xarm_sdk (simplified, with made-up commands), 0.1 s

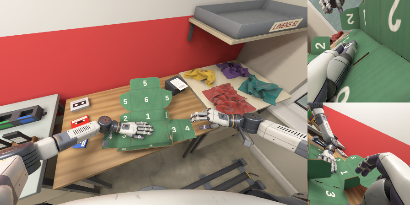R 421 -240 850, 21 63 -75, 24 71 66, 64, tips 15 8 124, 23 86 125, 6 89 125, -10 40 66, -22 39 59. L 439 70 685, -2 -45 -89, 5 89 -45, 28, tips 50 -105 74, 27 -143 97, 4 -154 102, -18 -145 97, -40 -123 85. Base. Camera 126 -4 1378, 65 -3 -76, -5 -100 0
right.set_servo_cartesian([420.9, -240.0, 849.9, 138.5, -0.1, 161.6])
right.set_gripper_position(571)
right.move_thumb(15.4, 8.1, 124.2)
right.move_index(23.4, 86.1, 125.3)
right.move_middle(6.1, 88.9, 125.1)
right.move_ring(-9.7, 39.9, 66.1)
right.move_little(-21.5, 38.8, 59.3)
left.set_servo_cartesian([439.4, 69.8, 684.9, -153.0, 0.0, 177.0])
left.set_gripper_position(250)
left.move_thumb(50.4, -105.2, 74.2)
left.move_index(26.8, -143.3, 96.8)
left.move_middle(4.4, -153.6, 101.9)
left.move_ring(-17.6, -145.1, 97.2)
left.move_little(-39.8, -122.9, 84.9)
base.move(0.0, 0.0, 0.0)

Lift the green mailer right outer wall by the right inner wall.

right.set_servo_cartesian([408.2, -252.2, 820.0, 133.3, 0.0, 163.6])
right.set_gripper_position(525)
right.move_thumb(15.4, 9.9, 124.1)
right.move_index(23.4, 83.7, 125.4)
right.move_middle(6.1, 83.9, 125.1)
right.move_ring(-9.8, 39.9, 66.2)
right.move_little(-21.3, 38.8, 59.3)
left.set_servo_cartesian([437.6, 71.5, 676.8, -154.9, 0.0, 176.7])
left.set_gripper_position(118)
left.move_thumb(51.0, -104.9, 74.6)
left.move_index(26.7, -138.6, 101.4)
left.move_middle(5.4, -148.3, 107.7)
left.move_ring(-17.5, -143.0, 100.0)
left.move_little(-39.9, -122.8, 85.0)
base.move(-0.1, 0.1, 0.0)
